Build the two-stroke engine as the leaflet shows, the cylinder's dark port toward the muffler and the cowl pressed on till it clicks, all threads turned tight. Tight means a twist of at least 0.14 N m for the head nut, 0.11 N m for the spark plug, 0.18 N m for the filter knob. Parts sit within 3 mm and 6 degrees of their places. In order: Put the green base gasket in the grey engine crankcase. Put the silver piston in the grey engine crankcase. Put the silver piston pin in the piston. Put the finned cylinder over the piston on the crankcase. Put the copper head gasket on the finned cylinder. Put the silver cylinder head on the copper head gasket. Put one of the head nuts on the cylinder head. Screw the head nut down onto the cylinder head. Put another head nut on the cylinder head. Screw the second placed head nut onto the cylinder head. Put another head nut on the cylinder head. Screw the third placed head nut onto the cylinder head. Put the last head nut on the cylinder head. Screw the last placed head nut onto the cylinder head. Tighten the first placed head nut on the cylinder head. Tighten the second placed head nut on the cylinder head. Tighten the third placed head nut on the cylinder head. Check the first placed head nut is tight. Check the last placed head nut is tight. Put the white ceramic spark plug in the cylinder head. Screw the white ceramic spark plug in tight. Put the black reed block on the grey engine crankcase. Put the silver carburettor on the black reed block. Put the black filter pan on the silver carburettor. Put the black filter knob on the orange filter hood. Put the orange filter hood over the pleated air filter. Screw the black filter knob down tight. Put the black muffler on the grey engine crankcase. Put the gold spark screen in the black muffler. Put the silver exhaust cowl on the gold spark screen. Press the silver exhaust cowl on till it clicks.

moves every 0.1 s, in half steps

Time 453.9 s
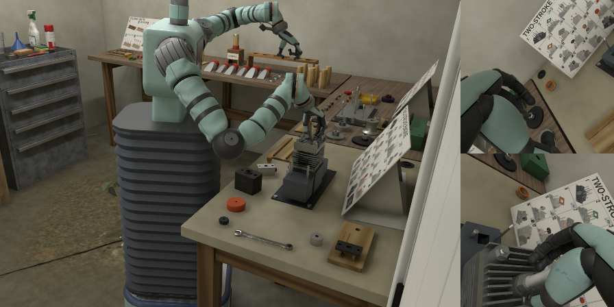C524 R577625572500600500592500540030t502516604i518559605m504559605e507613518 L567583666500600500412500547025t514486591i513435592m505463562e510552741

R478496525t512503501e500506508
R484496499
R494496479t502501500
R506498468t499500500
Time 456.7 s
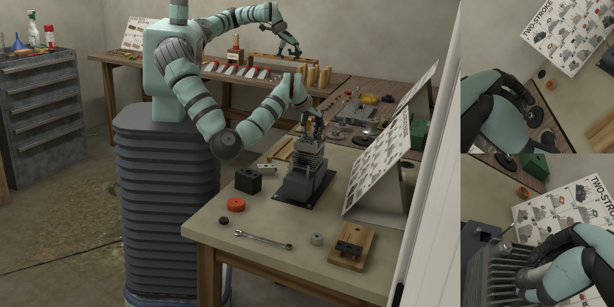C524 R576625571500600500592500540026t513520605i518559605m504559605e506613516 L567583667500600499412500547025t514486591i513435592m505463562e510552741

hold
hold
hold
R497498497500508500500
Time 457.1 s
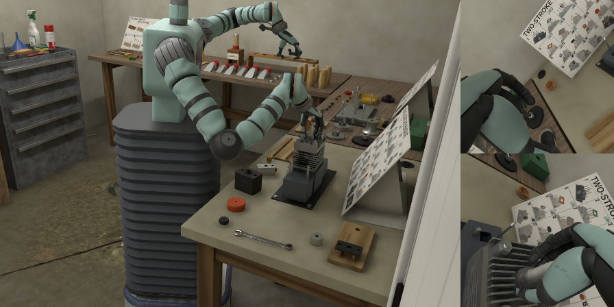C524 R576625570500600500592500539026t513520605i518559605m504559605e506613516 L567583667500600500412500547025t514486591i513435592m505463562e510552741

R497498497500516500500
R498498499
R498498499500504500500
R498498499
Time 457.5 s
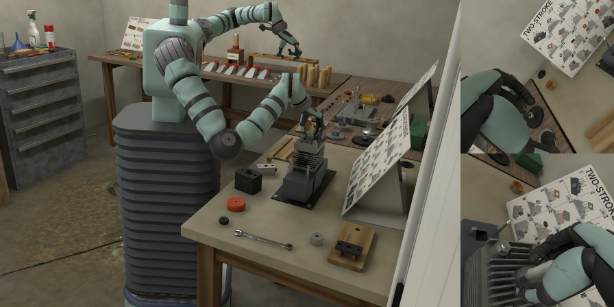C524 R576625570500600500595500532026t513520605i518559605m504559605e506613517 L567583667500600500412500547025t514486591i513435592m505463562e510552741

hold
Rt500503500i500498500m500497500
R498496499500498500500t500505500i500496500m500495500
Rt500505500i500496500m500495500
Rt500505500i500496500m500495500
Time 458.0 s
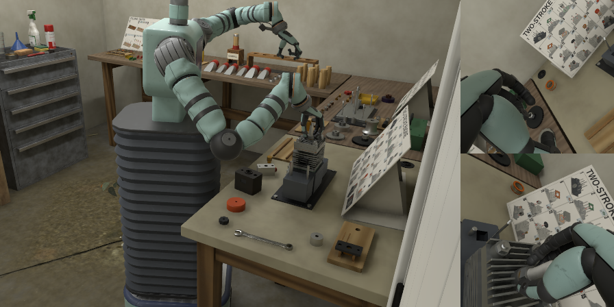C524 R576625570500600500594500533017t513525605i518554605m504553605e506613517 L567583667500600499412500547025t514486591i513435592m505463562e510552742

Rt500505500i500496500m500495500
Rt499500500i500496500m500495500
Rt500508498i500496499m500497499
Rt502524491i499487495m500493496
Rt505537480i499479489m500488493
Rt505540476i499477488m501486492
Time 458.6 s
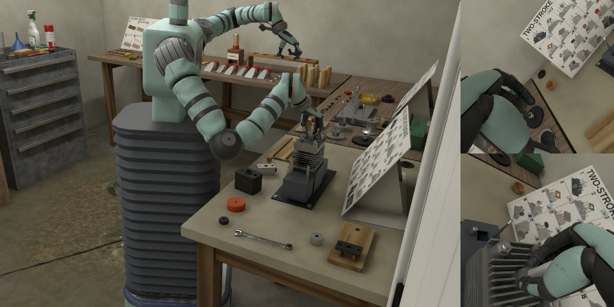C524 R576625570500600500594500534011t513528604i517551604m503552605e506613517 L567583667500600499412500547025t514486591i513435592m505463562e510552742

R499498498i499477489m501485493
Ri500477489
hold
Rt505537478m501484492
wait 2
R501498496500502500500
hold
R501496496500500500500
